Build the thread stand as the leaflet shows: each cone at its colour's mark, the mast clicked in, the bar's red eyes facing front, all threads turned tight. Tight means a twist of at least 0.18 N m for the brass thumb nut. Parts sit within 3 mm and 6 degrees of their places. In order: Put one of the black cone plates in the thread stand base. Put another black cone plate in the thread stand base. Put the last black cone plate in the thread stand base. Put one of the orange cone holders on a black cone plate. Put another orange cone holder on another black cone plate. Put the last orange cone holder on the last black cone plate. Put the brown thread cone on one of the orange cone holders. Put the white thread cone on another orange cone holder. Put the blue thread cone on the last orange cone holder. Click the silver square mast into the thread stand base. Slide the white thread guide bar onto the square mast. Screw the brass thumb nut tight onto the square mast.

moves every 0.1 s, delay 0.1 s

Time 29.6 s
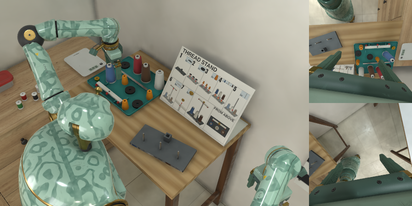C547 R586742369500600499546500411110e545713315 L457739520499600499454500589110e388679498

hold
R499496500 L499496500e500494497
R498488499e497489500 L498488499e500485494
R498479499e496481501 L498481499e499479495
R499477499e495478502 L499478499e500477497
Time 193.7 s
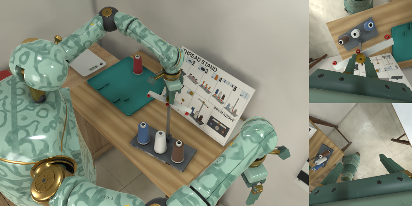C547 R561707364499600499528500404110e504675325 L517739475500600500494501600026e459676520

L498501501501552500500
L498501501501552501500
L499501501501553501500
L499501502501553500500
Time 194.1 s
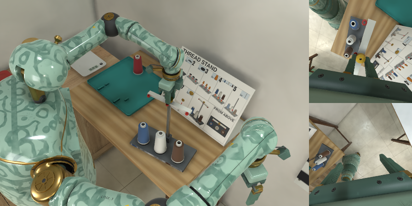C547 R561707364499600499528500404110e504675325 L517739475500600499559500581026e460681521

L499501502500552500500
L499501502500552500500
L499501502501552500500
L499502502501552500500
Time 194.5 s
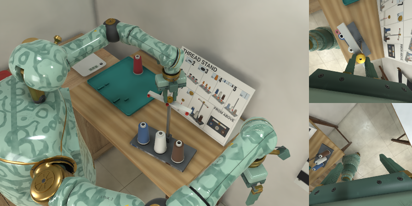C547 R560707364499600499528500404110e504675325 L516739475500600499600500504026e461690522

L500502502501552500500
L500502502500552500500
L500502502500552500500
L500502502500553500500
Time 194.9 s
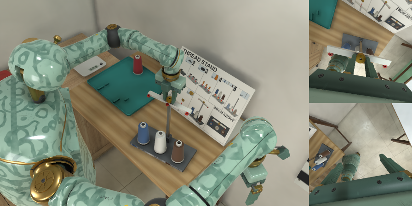C547 R560707364499600499528500404110e504675325 L516739475500600499572500431026e462697521

L500502501500552500500
L501502501501552500500e502521495
L500502500500554500500
L499502500500553500504
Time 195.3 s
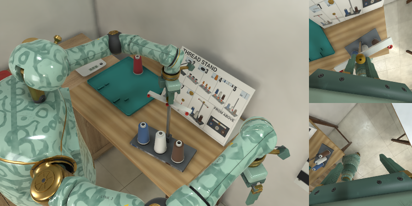C547 R561707365499600499528500404110e504675325 L517739475500600499502499400029e463705520

L499502500500553500500e501509497
L499501500500541500504
L499501500500519500500
L499500500500505500504
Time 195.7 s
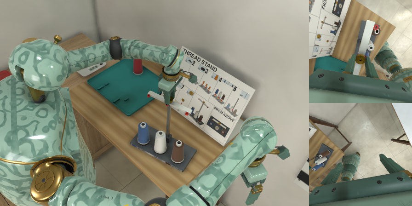C547 R560707365499600499528500404110e504675325 L517740476500600500440500420029e463708519

hold
L500500500500501500500
hold
hold
L499500500500500500522
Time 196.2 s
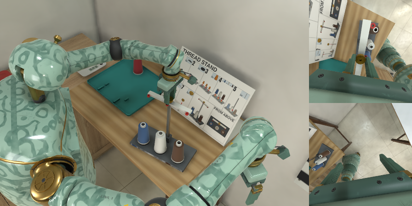C547 R560707365499600499528500404110e504675325 L517740476500600500439500421028e463708519

hold
hold
hold
L499495499
L499487500
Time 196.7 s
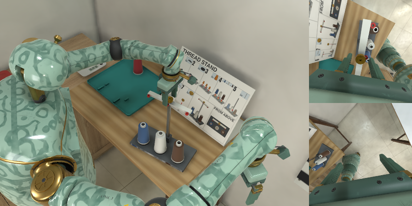C547 R560707365499600499528499404110e504675325 L516740476500600500439500421050e463707519

L492480500
L480476499e491473514
L466479499e484471521
L455486499e478479525
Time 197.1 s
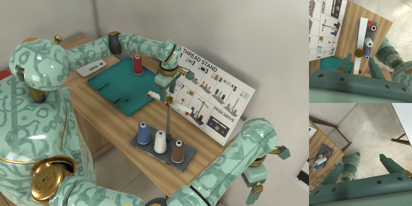C547 R561707365499600499528500404110e504675325 L513732475500600500439500421050e461700522

L452493499
L457494499
L466495499
L476497499
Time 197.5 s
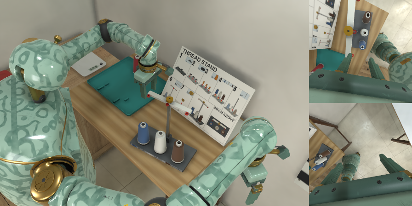C547 R560707365499600499528500404110e504675325 L492728475501600500439501421050e451693532

L486499499
L494499500
hold
hold
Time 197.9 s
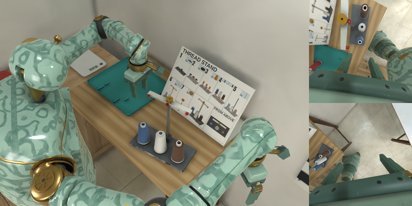C547 R560707365499600499528500404110e504675325 L487727475500600500439500421050e449692534

hold
hold
hold
hold
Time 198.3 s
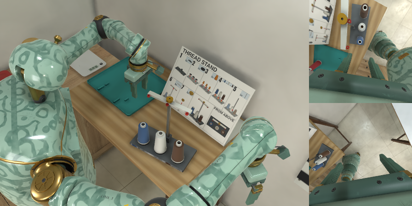C547 R560707365499600499528499404110e504675325 L487727475500600500439500421050e449692534

hold
hold
hold
hold
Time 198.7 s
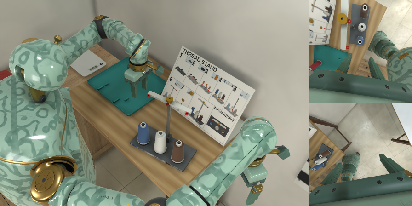C547 R560707365499600499528499404110e504675325 L487727475500600500439500421050e449692534

done
